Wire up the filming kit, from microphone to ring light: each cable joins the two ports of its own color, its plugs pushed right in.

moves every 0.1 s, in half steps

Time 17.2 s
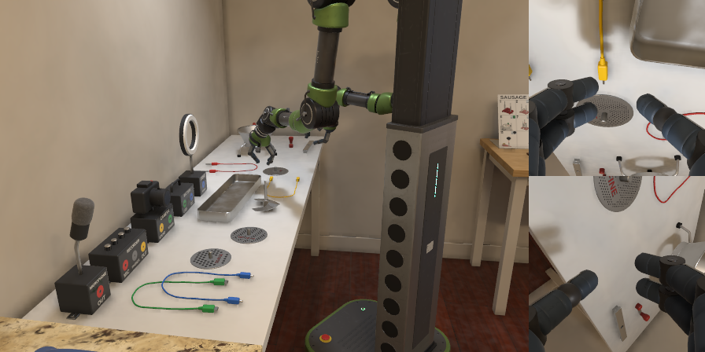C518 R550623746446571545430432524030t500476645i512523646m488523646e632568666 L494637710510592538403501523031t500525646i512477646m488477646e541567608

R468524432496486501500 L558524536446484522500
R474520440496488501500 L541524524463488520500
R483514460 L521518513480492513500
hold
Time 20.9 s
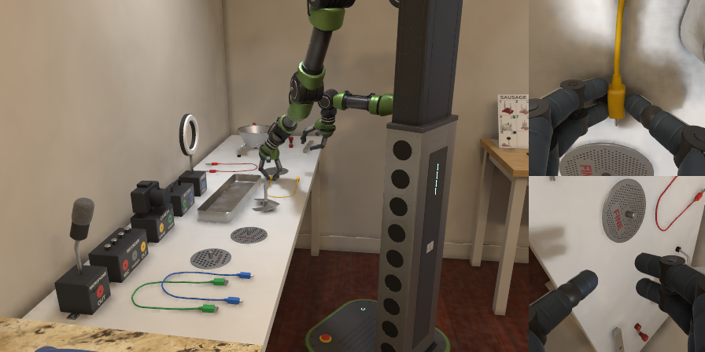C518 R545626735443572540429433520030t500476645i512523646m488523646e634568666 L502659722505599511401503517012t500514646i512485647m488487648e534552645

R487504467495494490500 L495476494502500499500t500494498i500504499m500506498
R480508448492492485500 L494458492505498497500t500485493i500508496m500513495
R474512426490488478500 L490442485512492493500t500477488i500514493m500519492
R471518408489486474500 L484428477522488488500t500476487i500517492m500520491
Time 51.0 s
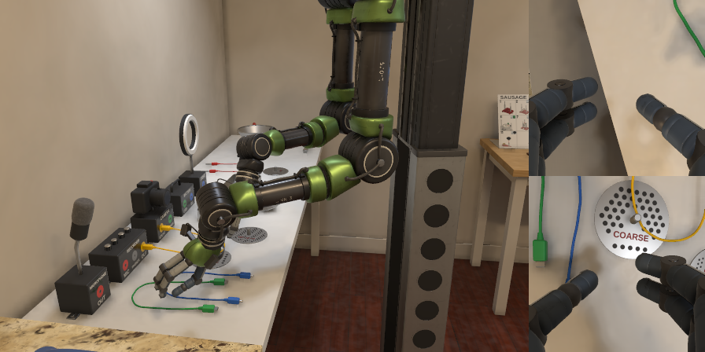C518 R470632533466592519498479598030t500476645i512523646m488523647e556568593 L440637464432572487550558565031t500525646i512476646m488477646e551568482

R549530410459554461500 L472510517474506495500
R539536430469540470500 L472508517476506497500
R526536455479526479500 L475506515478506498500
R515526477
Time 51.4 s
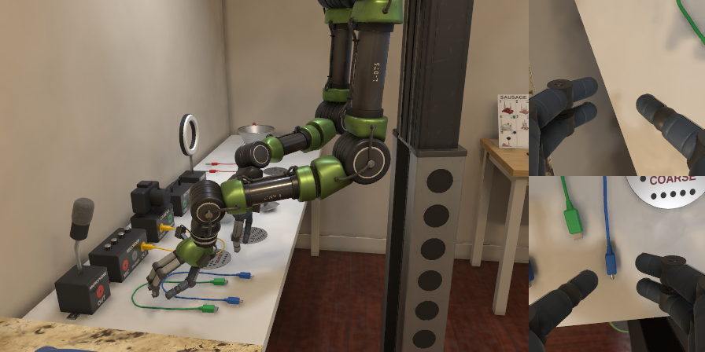C518 R477638520488599507521496598030t500476645i512523646m488523647e552568590 L436638467433571479553565554031t500525646i512476646m488477646e547568482

R509516492495506496500
hold
hold
hold
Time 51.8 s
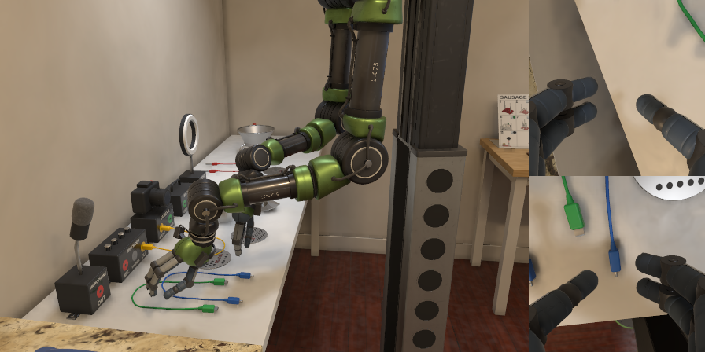C518 R477640519489599506523497597030t500476645i512523646m488523647e552568590 L435638467433571478554566552031t500525646i512476646m488477646e546568482

hold
R500510500498500491500
R501524498497500482500
R501548498494500471500
R501568498492498464500
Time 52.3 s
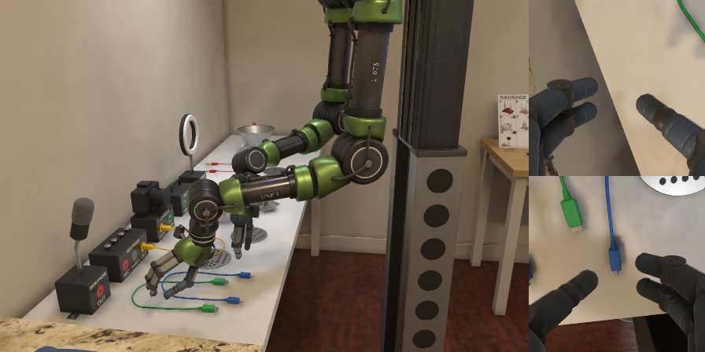C518 R477643519496600504522497597030t500476645i512523646m488523647e549568588 L435638467433571478554566552031t500525646i512476646m488477646e546568482

R501582498493498467500
R501582498493498473500
R502568501
R502550501498500491500
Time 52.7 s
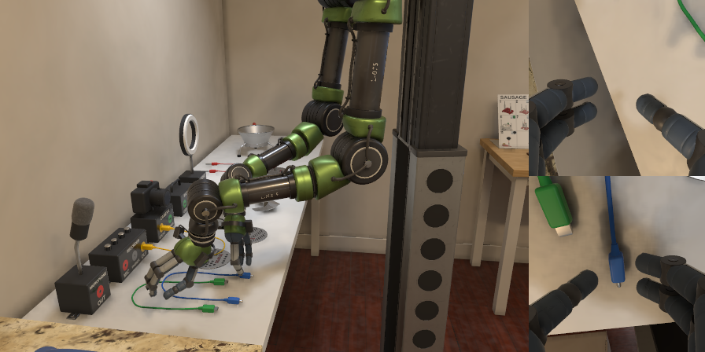C518 R477654519511599501521496598030t500476645i512523646m488523647e540567582 L435639467433571478554566552031t500525646i512476646m488477646e546568482

R504530501
hold
hold
hold
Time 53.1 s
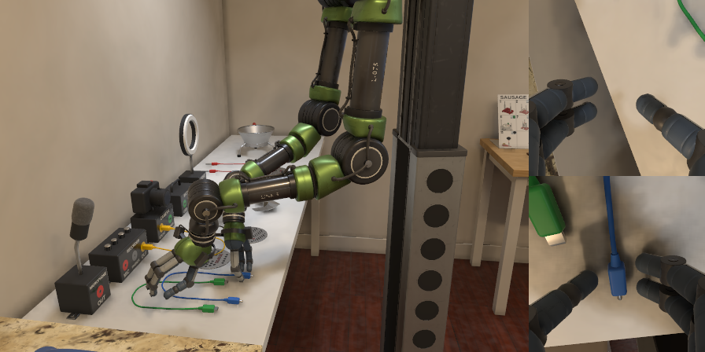C518 R478659519513599501521496598030t500476645i512523646m488523647e538566580 L435638467433571478554566552031t500525646i512476646m488477646e546568482

hold
R502502501t500504500i500497500m500496500
R502504501t500505500i500496500m500495500
Rm500495500
Rt500505500i500496500m500495500
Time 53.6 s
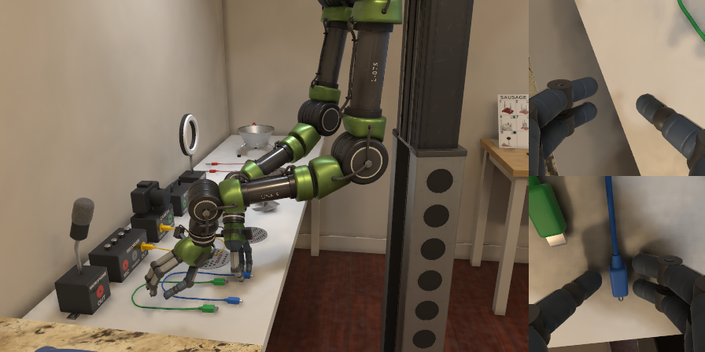C518 R478659518513599501521496598023t500479645i512520646m488519647e538566580 L435638467433571478554566552031t500525646i512476646m488477646e546568482

Rt500505500i500496500m500495500
Ri500496500m500495500
Rt500505500i500496500m500495500
R503500505t500505500i500496500m500495500 L501498502
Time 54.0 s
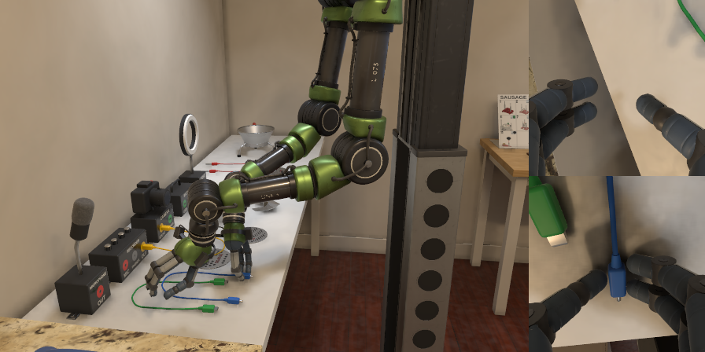C518 R477659518513599501521497598014t500484645i512516646m488514647e538566580 L435639467433571478554566552031t500525646i512476646m488477646e546568482

R503492505i500496500m500495500 L507498504502496499500
R502482509502496501500t500499500i500496500m500499500 L512496508507490496500
R496468515506490502500t500505498i500497499m500496498 L528492517517480492500
R488458526509482505500t500514494i500491496m500489495 L543490525525468486500
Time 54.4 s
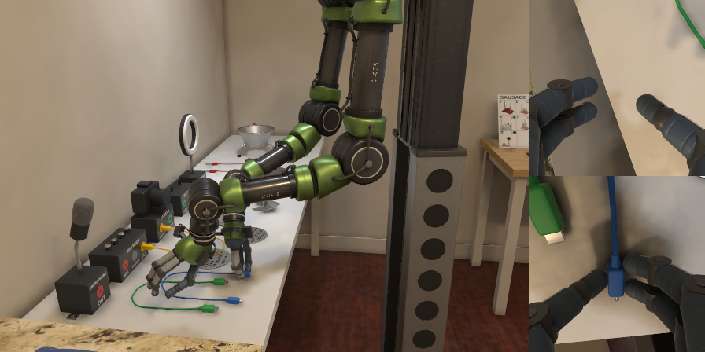C518 R477658519513599502519496598011t500484646i512514647m488512647e539566581 L436638468435573478553564556031t500525646i512476646m488477646e547568482

R476456545517468507500t500522489i500486494m500483493 L563486535533458479500
R466460565525456507500t500523488i500484493m500482492 L574484545539452472500
R456468585531444507500t500516492i500488495m500486494 L585482552543450469500
R449474596534434504500t500515493 L586484554541452466500
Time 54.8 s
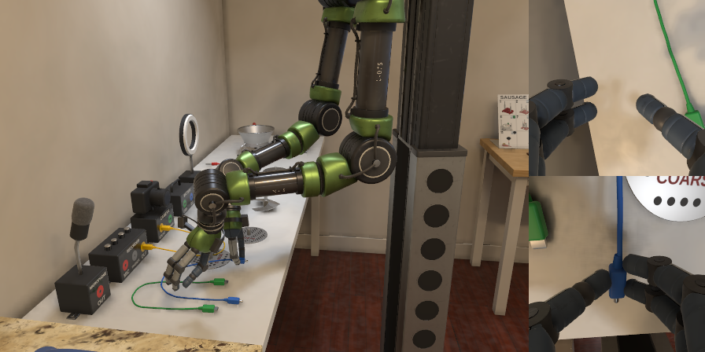C518 R474652526508599512504488599007t500488644i512513646m488512647e538566581 L445637473448582479545548575031t500525646i512476646m488477646e552568482

R446480601534428499500t500517492i500486494m500484493 L582484555539458468500
R446484601533424495500t500519491i500484493m500482492 L579486552534464468500
R447484597528424489500t500520490i500483493 L571488548530470469500
R452484594525422485500m500481491 L566492544525474472500
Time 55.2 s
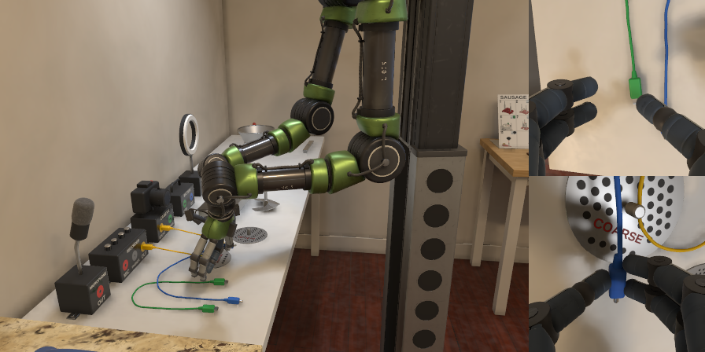C518 R464649543499595532463470588008t500488644i512513646m488512647e531565580 L459635482469594488531522593031t500525646i512476646m488477646e556568483

R457484591519422478500 L558498538522478475500
R464482587516424473500 L551504534519482476500
R472482581510428467500 L543514529516486480500
R478480575506432464500 L534522525513488483500
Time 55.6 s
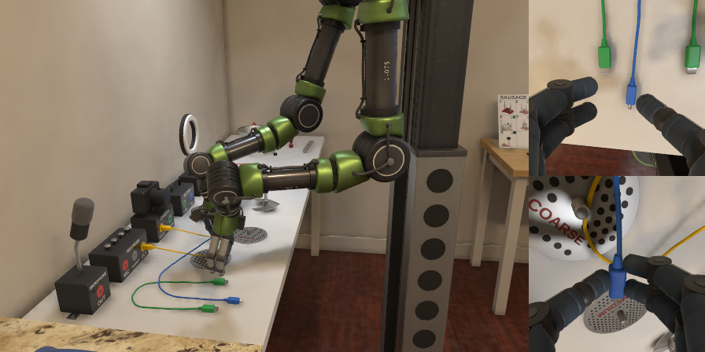C518 R458647557496592540428470562007t500488644i512513646m488512646e523562579 L467635487482598496523508597031t500525646i512476646m488477646e558568483

R485482558501446467500 L524528517
R492486541501462475500 L516526511
R497492524500478485500t500518492i500485494m500483493 L509518505502498499500
Rt500514494i500488495m500487494
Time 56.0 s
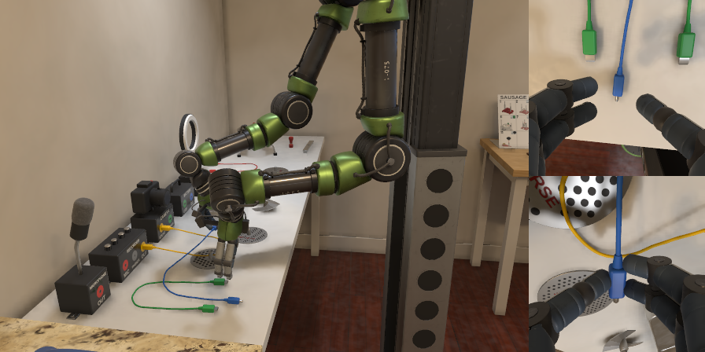C518 R456644565499592539411481542008t500488644i512513646m488512647e516559578 L470639490487599499520504598031t500525646i512476646m488477646e559568483

R503496505
R503498503501500498500
Rt500514494 L502500501
hold
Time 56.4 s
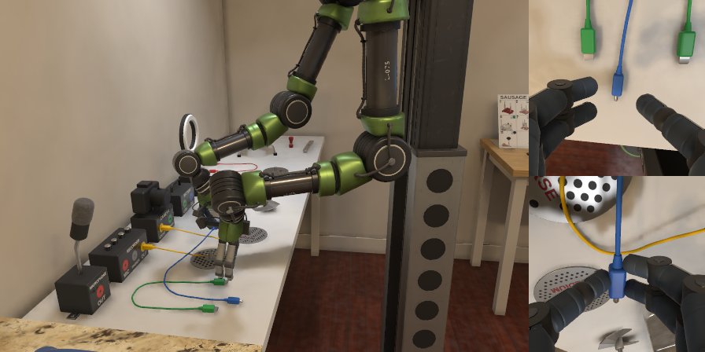C518 R456644565500592540410483541008t500487644i512513646m488512646e516559578 L471640490487599499519503598031t500525646i512476646m488477646e559568483

hold
L502510501498500491500
L504524501497500482500
L504548501494500471500
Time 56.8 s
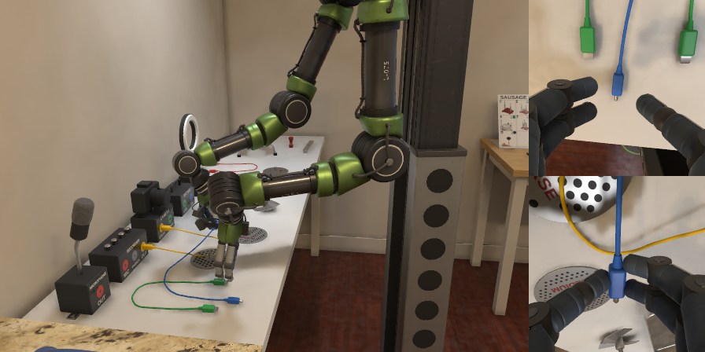C518 R456644566500592540410483541008t500487644i512513646m488512646e516559578 L471641490490600499519503598031t500525646i512476646m488477646e557568483

L504568501492500464500
L504580501493500467500
L504582501494500471500
L504568501
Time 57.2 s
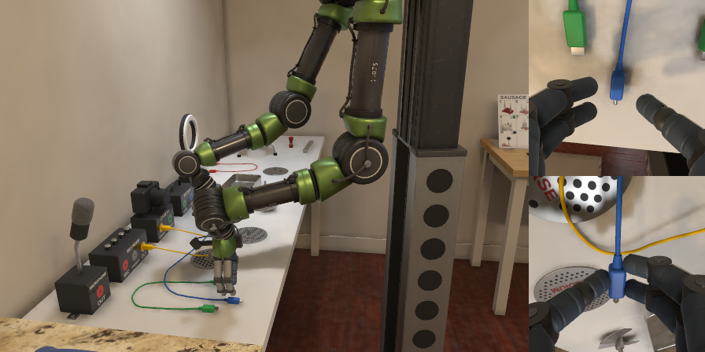C518 R456644566500592540410483541008t500487644i512513646m488512646e516559578 L471652490508600495520503598031t500525646i512476646m488477646e545568482

L504552501
L504530501
hold
hold
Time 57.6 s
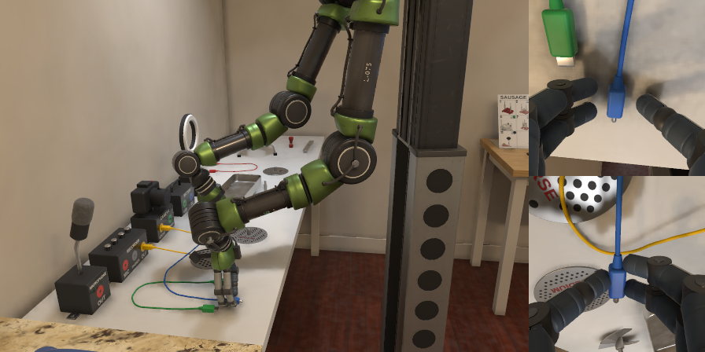C518 R456644566500592540410483541008t500487644i512513646m488512646e516559578 L472659490512599494520504598031t500525646i512476646m488477646e541568481

R502498501
hold
hold
L502502501t500495500i500505500m500505500
L502504501
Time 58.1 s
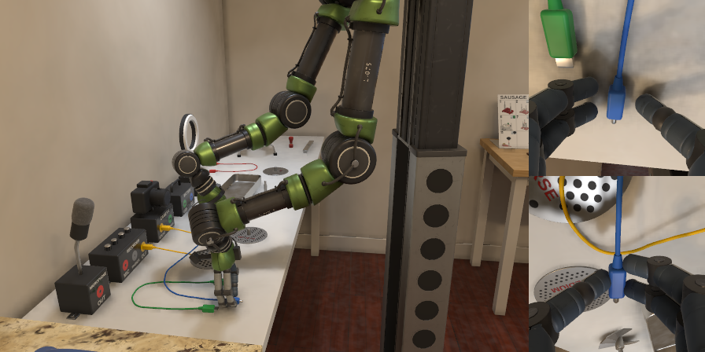C518 R456644565500592540410483541008t500487644i512513646m488512646e516559578 L472659490512599494520503598028t500523646i512478646m488478647e541568481

Lt500495500
Lt500495500i500505500m500505500
Lt500495500i500505500m500505500
Lt500495500m500505500
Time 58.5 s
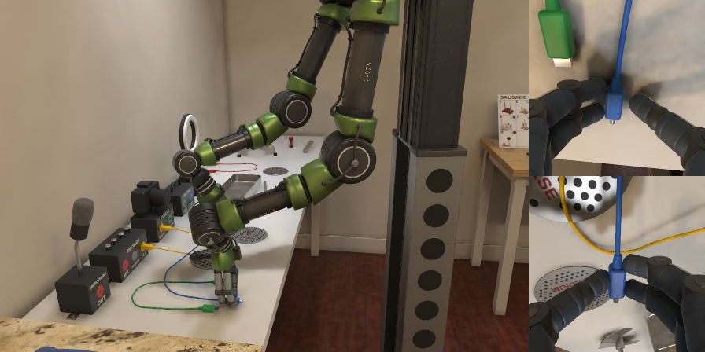C518 R456644566500592540410483541008t500487644i512513646m488512646e516559578 L472659490511599494520503598019t500519646i512483646m488483647e540568481

Lt500495500i500505500m500505500
R501498498498500501500 L502502499t500495500i500505500m500505500
R502498494493500502500 L502492499t500495500m500505500
R501494488486502504500 L501476496t500499500i500505500m500501500
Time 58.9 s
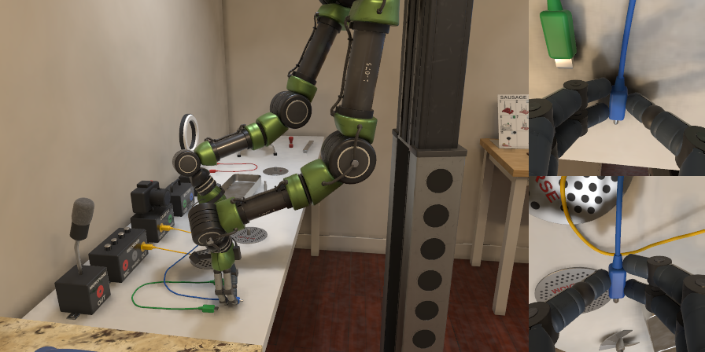C518 R456644565500592538411483541008t500487644i512513646m488512646e516559578 L472659490512599494520503598011t500515646i512487647m488487647e540568481

R503488476473504507500t500513495i500487494 L494448492497504503500t500494497i500504498m500504498
R505478462457506510500 L486420485495510509500t500486493i500510495m500511495
R507460448444508515500 L471398471488522519500t500478488i500515492m500517492
R507442440432508520500 L455386455483532528500t500477489i500517492m500518492
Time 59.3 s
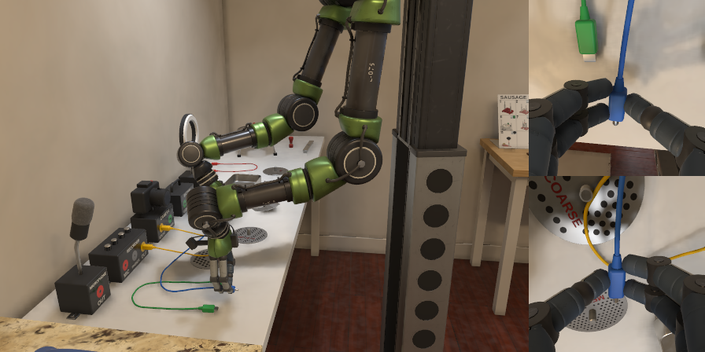C518 R456641558496598517413488547008t500487645i512513646m488511646e522562582 L469648487505599491526508596008t500513644i512488646m488488646e544568482

R508424438429506523500t500514494m500487495 L439384438475544536500t500479490
R509410440430502525500t500516493i500486494m500486494 L423390428471552542500
R511402447436500525500t500519491i500484493m500484493 L415400421467558540500
R515398454441500524500t500521490i500483492m500482492 L411410420463562539500
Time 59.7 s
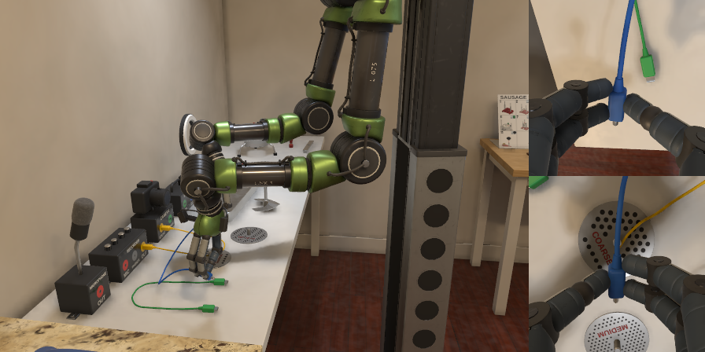C518 R457628549483597482415495552008t500487645i512513646m488511646e534566587 L456631476480596479547528584008t500513644i512488646m488488646e546568482

R518398461448498522500 L410416422460566536500
R520400466452498521500t500520490 L412420424459568532500
R523400471456496523500 L417424428459570527500
R526402476460496522500 L422428431456572523500
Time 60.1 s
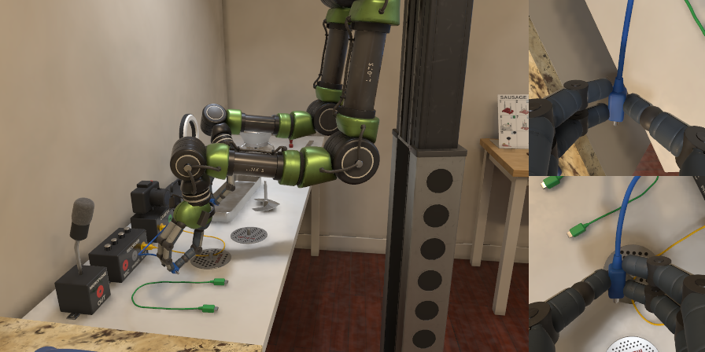C518 R459612543473587458415498552007t500487645i512513646m488511646e543568590 L442619464455585471565553555008t500513644i512488646m488488646e542568481

R527404479463496520500 L427434437456572516500
R526410483467496520500 L435442444457568510500
R523426486473496515500 L451454454463556504500
R517446490480496511500 L466466467472542502500
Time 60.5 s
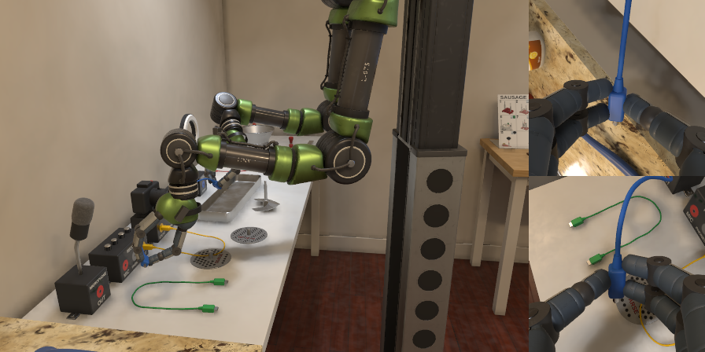C518 R462599540466575444414498551007t500487645i512513646m488511646e551568592 L432610455441576472574564517008t500513644i512488646m488488646e537568480

Rt500515494i500487494m500486494 L482480482
R507484498t500513495i500488495m500487495
R504494501498500501500 L499494498
Rt500514494
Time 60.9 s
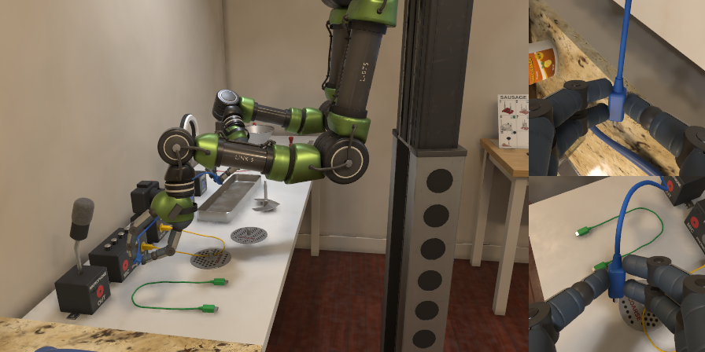C518 R463596539465573441413499550008t500487645i512513646m488511646e552568592 L430609453439574473575565508008t500513644i512488646m488488646e536567480

hold
Lt500480491i500518492m500519491
hold
hold
